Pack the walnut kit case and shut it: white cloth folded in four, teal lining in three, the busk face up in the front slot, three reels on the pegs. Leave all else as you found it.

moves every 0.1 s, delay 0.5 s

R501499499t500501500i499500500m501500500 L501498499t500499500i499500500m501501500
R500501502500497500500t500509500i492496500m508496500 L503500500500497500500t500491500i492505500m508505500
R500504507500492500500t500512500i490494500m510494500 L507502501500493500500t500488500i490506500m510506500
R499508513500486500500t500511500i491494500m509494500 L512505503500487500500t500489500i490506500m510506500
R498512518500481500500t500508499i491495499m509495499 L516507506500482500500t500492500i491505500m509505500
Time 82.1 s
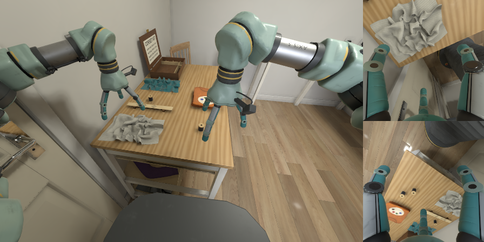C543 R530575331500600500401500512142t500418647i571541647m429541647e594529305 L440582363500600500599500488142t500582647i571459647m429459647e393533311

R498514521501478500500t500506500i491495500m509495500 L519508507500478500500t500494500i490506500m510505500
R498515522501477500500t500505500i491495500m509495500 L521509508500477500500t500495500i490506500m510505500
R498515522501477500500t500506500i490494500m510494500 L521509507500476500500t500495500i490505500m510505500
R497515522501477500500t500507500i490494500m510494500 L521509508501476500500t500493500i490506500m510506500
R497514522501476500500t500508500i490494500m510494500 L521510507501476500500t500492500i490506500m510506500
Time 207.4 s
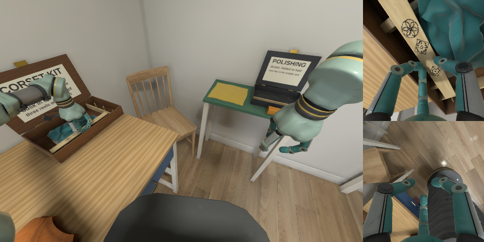C543 R568580313502599517489517402040t500472647i524514647m476514647e630529272 L377623371500600500410500544016t500533646i507495643m495495644e378551300

hold
hold
Lt500508500
Lt500509500
Lt500509500
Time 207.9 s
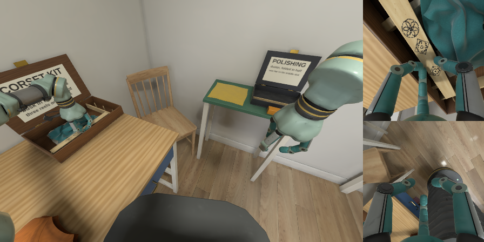C543 R568580313502599517489517402040t500472647i524514647m476514647e630529272 L378622370500600500410500544016t500533647i507495643m496495644e378551300

Lt500510500
Lt500504500m509503494
Lt500501500
Lt500498500
hold
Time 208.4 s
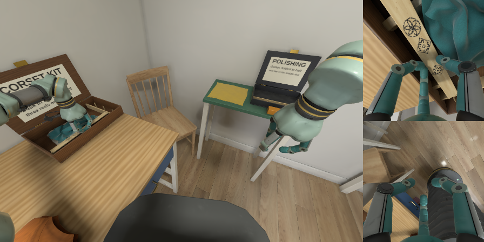C543 R568580313502599517489517402040t500472647i524514647m476514647e630529272 L378623370500600500410500544019t500541647i507500642m496500643e378551300

hold
hold
hold
L499495500t500494500i512489505m485488505
L497492501t500488500
L495492502t500488500i512490504m486489504
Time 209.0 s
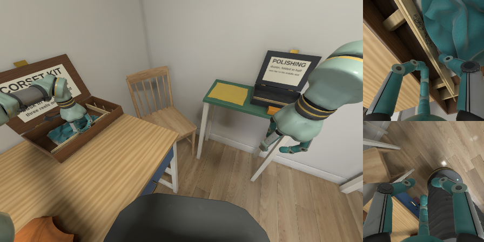C543 R568580313502599517489517402040t500472647i524514647m476514647e630529272 L378623370500600500410500544021t500544647i507500642m496501642e378551300

L494494502t500488500
L495497502t500488500i502498500
L495498502t500498499i496502498m504502498
L495499502t500497500i500499500m499500500
L494499501t500497499i497501499m503502499
Lt500491498i493504497m507504497
Lt500498500i501499501m499499500
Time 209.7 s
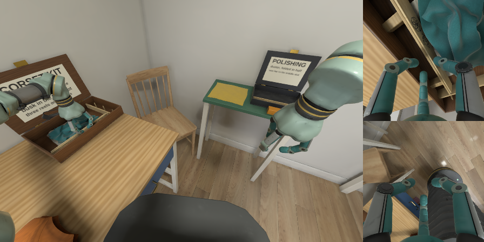C543 R568580313502599517489517402040t500472647i524514647m476514647e630529272 L376621371500600500410500545031t500527647i519489646m481489647e379550301

L501499499t500498499i498501499m502501499
Lt500502501i505497502m495497502
Lt500501501
hold
hold
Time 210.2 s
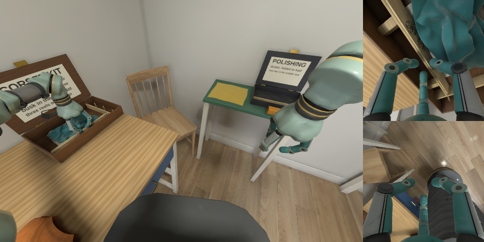C543 R568580313502599517489517402040t500472647i524514647m476514647e630529272 L374621372500600500410500544020t500520645i514491644m486492645e380551302

L500499499
L500501499
L501503499
L501505498500499500500
L501505498
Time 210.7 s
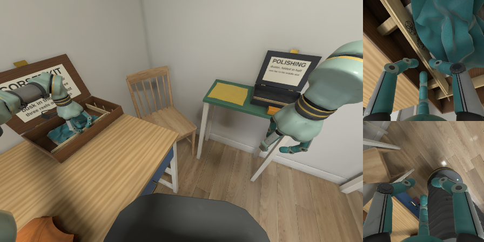C543 R568580313502599517489517402040t500472647i524514647m476514647e630529272 L374621372500600500410500544027t500522647i518489646m482489646e380551302

L501505498
L501504499
L501505499
L501505499
L500505498
L501503498
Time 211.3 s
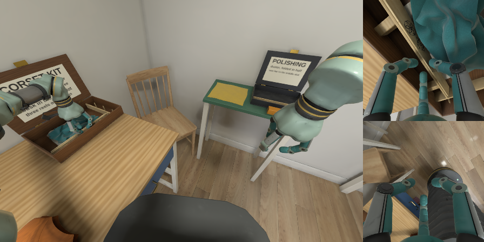C543 R568580313502599517489517402040t500472647i524514647m476514647e630529272 L374624372500600500410500544027t500522647i519489646m482489646e380552302

hold
L501499499
hold
hold
hold
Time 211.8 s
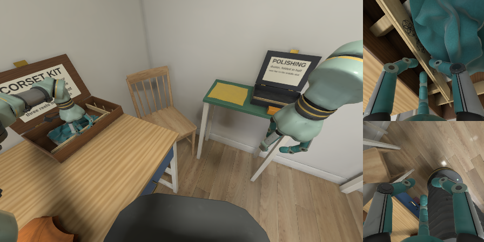C543 R568580313502599517489517402040t500472647i524514647m476514647e630529272 L374627372500600500410500544027t500522647i519489646m482489646e380554303

Lt500498500
hold
hold
Lt500498500
Lt500498500
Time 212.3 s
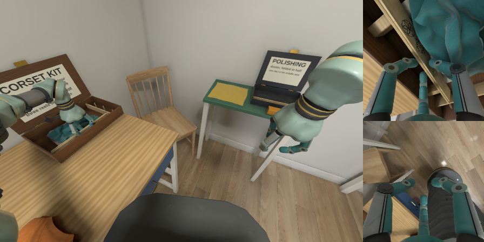C543 R568580313502599517489517402040t500472647i524514647m476514647e630529272 L374627372500600500410500544027t500522647i519489646m482489646e380554303

Lt500498500
Lt500498500
Lt500498500
Lt500498500
Lt500498500
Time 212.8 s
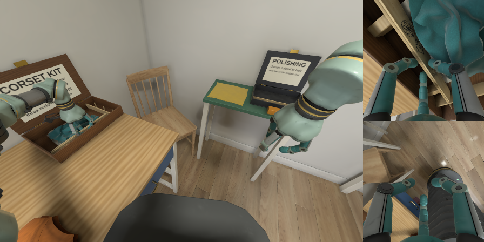C543 R568580313502599517489517402040t500472647i524514647m476514647e630529272 L374627372500600500410500544026t500520647i519489646m482489646e380554303

Lt500498500
Lt500498500
hold
hold
hold
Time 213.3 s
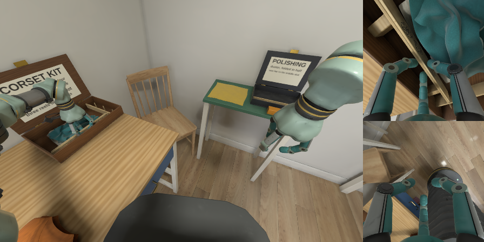C543 R568580313502599517489517402040t500472647i524514647m476514647e630529272 L374627372500600500410500544024t500518647i519489646m482489646e380554303

hold
hold
Lt500494498
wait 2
Lt500496499
hold
L502498498
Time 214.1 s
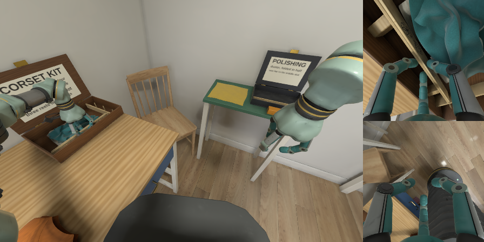C543 R568580313502599517489517402040t500472647i524514647m476514647e630529272 L374627372500600500410500544023t500516647i519489646m482489646e380554303

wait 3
L502498498
L502497498
L502496498
L502495498
L502495498
L502494498
L502494498
hold
L502495499
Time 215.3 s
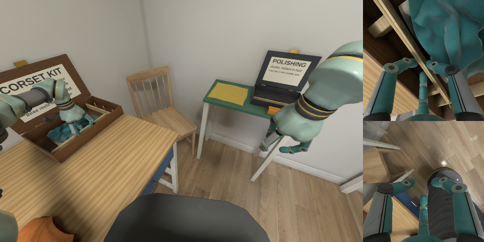C543 R568580313502599517489517402040t500472647i524514647m476514647e630529272 L374627372500600500410500544022t500515647i519489646m482489646e380554303

L502495499
L502495499
L502495498
hold
L502495498
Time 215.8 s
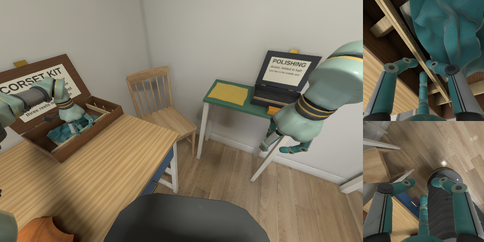C543 R568580313502599517489517402040t500472647i524514647m476514647e630529272 L374625372500600500410500544022t500515647i519489646m482489646e380553302

hold
L502495499
hold
hold
hold
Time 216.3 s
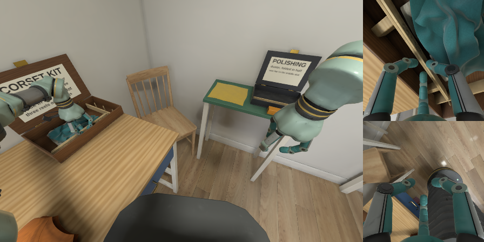C543 R568580313502599517489517402040t500472647i524514647m476514647e630529272 L374625372500600500410500544022t500515647i519489646m482489646e380553302

hold
L501494498t500498499i497502500m504502500
L501490498
L501486498500501501500m504502500
L501486498t500502499i500501500m500501500
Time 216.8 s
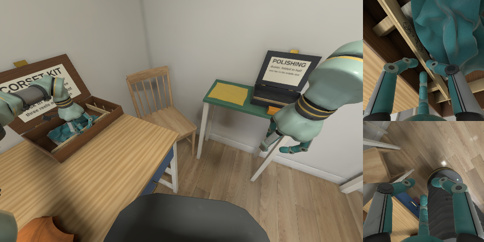C543 R568580313502599517489517402040t500472647i524514647m476514647e630529272 L374624372500600500410500544022t500515647i519489646m482489646e380552302

Lt500503500i498502500m501501500
L501494499
hold
hold
hold
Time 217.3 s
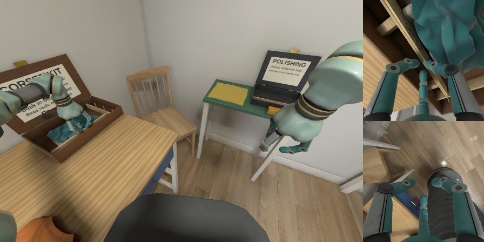C543 R568580313502599517489517402040t500472647i524514647m476514647e630529272 L374620372499600500410499544017t500514646i516491646m485491646e380551302

L500498498
L499498496 B501500499
L497498491500499500500 B503500497
L494498487 B506501494
L491499482500498500500 B508501491
L488499478500497500500 B510501489
L486499472500497500500 B512501488
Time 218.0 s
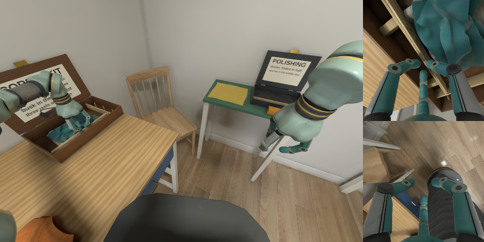C543 R568580313502599517489517402040t500472647i524514647m476514647e630529272 L374620372499600500410499544016t500516647i514492646m486492646e380550302

L485498468500497500500 B513502486
L484498465500497500500 B515502484
L483498463500496500500 B516502483
L483498461500496500500 B516501483
L483499460500495500500 B516501483
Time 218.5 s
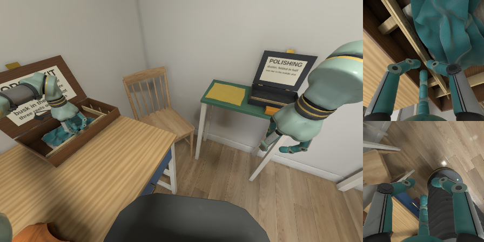C543 R568580313502599517489517402040t500472647i524514647m476514647e630530272 L370620365499600500409499542016t500516647i514492646m486492646e373550295

L484498458500496500500 B517502482
L484498459500496500500 B517502483
L485499462499496499500 B515502483
L486499465499496499500 B514501485
L489497467500497500500 B513502486
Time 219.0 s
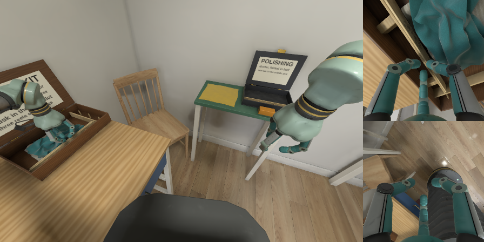C543 R568580313502599517489517402040t500472647i524514647m476514647e631530272 L363620351499600500407499537016t500516647i514492646m486492646e364550280

L491497471500497500500 B511501489
L493498476 B509501490
L494499481500498500500 B507501493
L497498487 B505501495
L498499492
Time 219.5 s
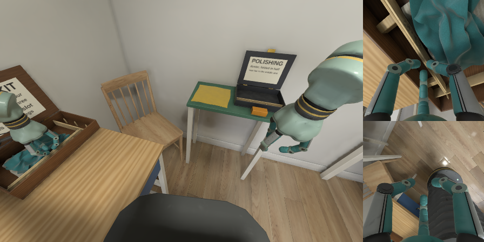C543 R568580313502599517489517402040t500472647i524514647m476514647e630530272 L356620335500600500405500531016t500516647i514492646m486492646e358552265

hold
hold
hold
hold
hold
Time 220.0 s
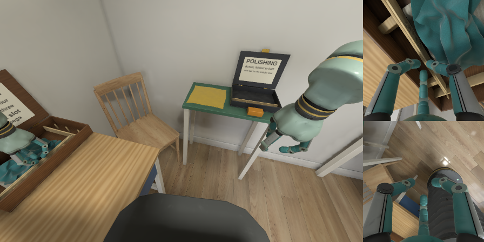C543 R568580313502599517489517402040t500472647i524514647m476514647e630530272 L353620327500600500404500529016t500516647i514492646m486492646e356553256

L500499499499500498500
L499501499498500493500
L499503499497500488500
L498504500496500485500
L498504500496500484500
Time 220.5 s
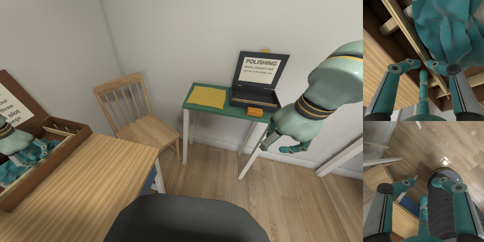C543 R568580313502598517489517402040t500472647i524514647m476514647e630530272 L353620326500600500404500529016t500516647i514492646m486492646e356553256

L498504500496500485500
L498504500496500486500
L497503500497500489500
L497501500498500492500
L496500500499500495500
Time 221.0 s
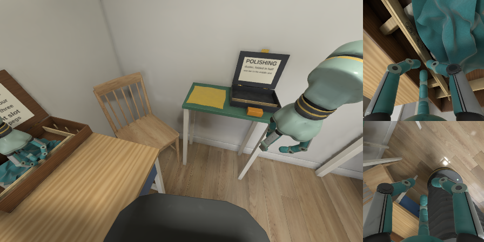C543 R568580313502598517489517402040t500472647i524514647m476514647e630530272 L353621326516599495406516528016t500516647i514492646m486492646e357553261

L496500500
L496500500
L496499500500500500500i500501500
L496499500
L495499500m500503500
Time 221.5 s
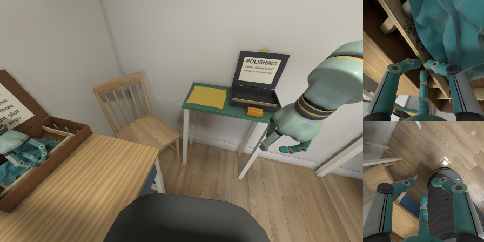C543 R568580313502599517489517402040t500472647i524514647m476514647e630530272 L352623327531595491409532527016t500516647i514492646m486492646e359553268

L495499500i499504500
L495499500i499505499m500505499
L502499499500500500500i499506499
Li499506499m501506499
L503498498i499506499m501506499
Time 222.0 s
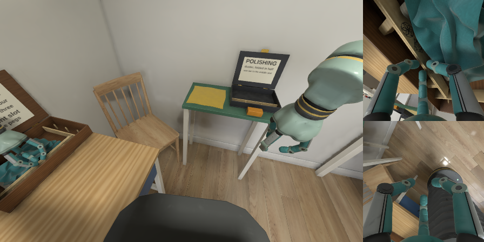C543 R568580313502598517489517402040t500472647i524514647m476514647e630530272 L350623327533594491410534527018t500516647i514489647m486489647e360554270

Li499504499
Lm501503499
hold
L500498499500499501500
L500496498i499502499
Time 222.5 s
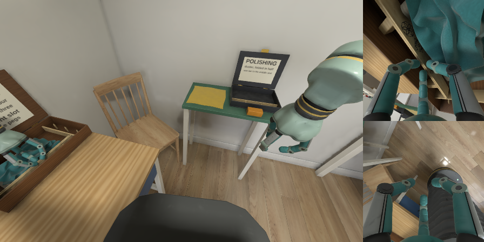C543 R568580313502599517489517402040t500472647i524514647m476514647e630530272 L350624327533594490410534527016t500516647i514492647m486492647e360554270

L500495498m502502499
L499495498
L498495498i499501498m502501498
L497497499i499500499m501500499
L498498499i500498500m499498500
L499499499i501498501
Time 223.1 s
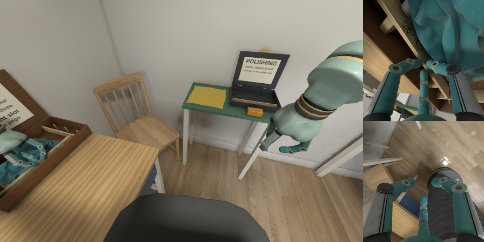C543 R568580313502599517489517402040t500472647i524514647m476514647e630530272 L350623327533594490410534527015t500516647i514493647m486493647e360554269

L500500499m499498501
Li501499501
L501499499
hold
hold
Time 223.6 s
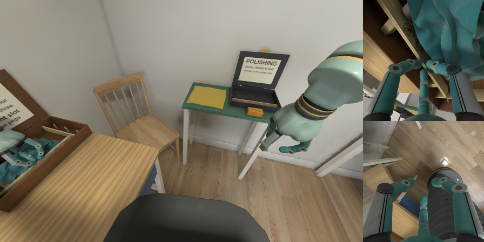C543 R568580313502598517489517402040t500472647i524514647m476514647e630530272 L349623327532594491410534527014t500516647i513493646m487493646e360553270

hold
L500498499
L499499499
L498499500
L498499500
L497499500
L497499500
L497498500
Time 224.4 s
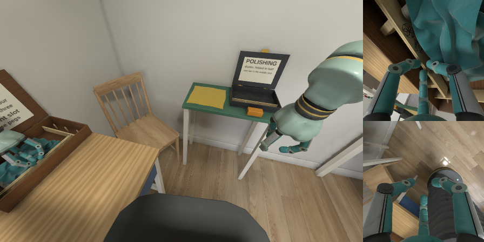C543 R568580313502599517489517402040t500472647i524514647m476514647e630530272 L349623327532594491410534527016t500516647i514492647m486492646e360554270

L497498500
L497498500
L497498500
hold
hold
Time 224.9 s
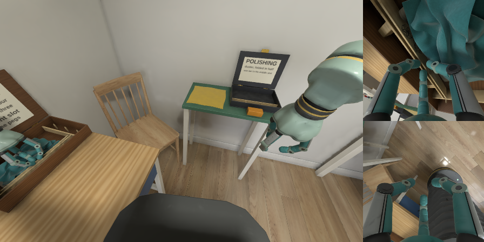C543 R568580313502599517489517402040t500472647i524514647m476514647e630530272 L347623327533594491410534527016t500516647i514492647m486492646e361554272

hold
hold
hold
hold
L501498499500500502500t500505500i504497500m495498500
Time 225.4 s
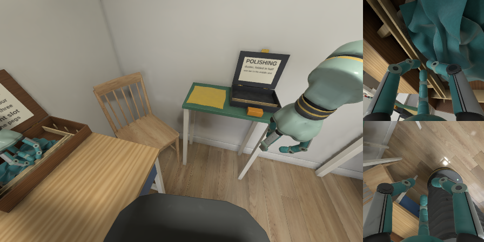C543 R568580313502599517489517402040t500472647i524514647m476514647e630530272 L346623328533594491410534527016t500516647i514492647m486492646e361554273

L500497498502500507500t500506500i505497500
L499496498503500512500m496498500
L500497498504500513500t500502500
L501499499504500512500m499499500
L501502499
L501503499
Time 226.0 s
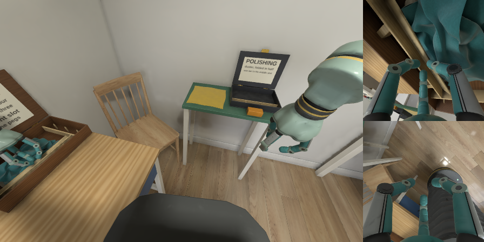C543 R569580313502599517489517402040t500472647i524514647m476514647e630530272 L346623328530595491409532527022t500519647i516490647m483491646e361554272

L501504499
L501504499
L501504499
L501503499
hold
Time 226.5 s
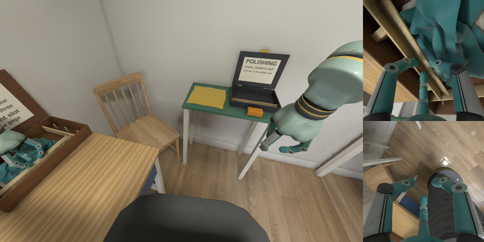C543 R568580313502598517489517402040t500472647i524514647m476514647e630530272 L345624328516599495405517528027t500522647i519489647m481489646e358553265

hold
L501499499
hold
hold
hold
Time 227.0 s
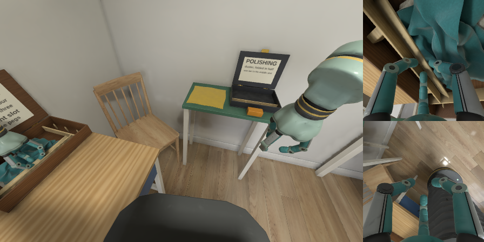C543 R568580313502599517489517402040t500472647i524514647m476514647e630530272 L345626328516599495405517528027t500522647i519489647m481489646e359554265

Lt500497500
Lt500496500
Lt500496500
Lt500496500
Lt500496500
Lt500496500
Lt500496500
Lt500496500
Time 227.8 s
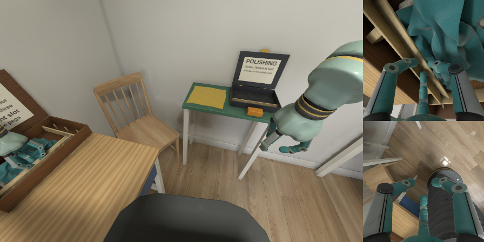C543 R568580313502599517489517402040t500472647i524514647m476514647e630530272 L345626328516599495405517528025t500518647i519489647m481489646e359554265

Lt500496500
Lt500496500
Lt500495499
hold
hold
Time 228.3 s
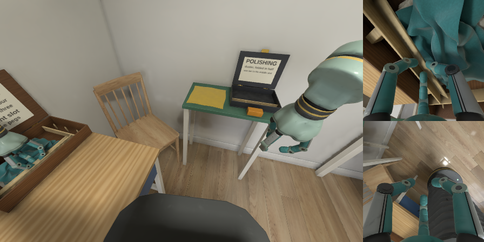C543 R568580313502599517489517402040t500472647i524514647m476514647e630530272 L345626328516599495405517528022t500513647i519489647m481489646e359554265

hold
hold
L503498498
L503497498
L503496498
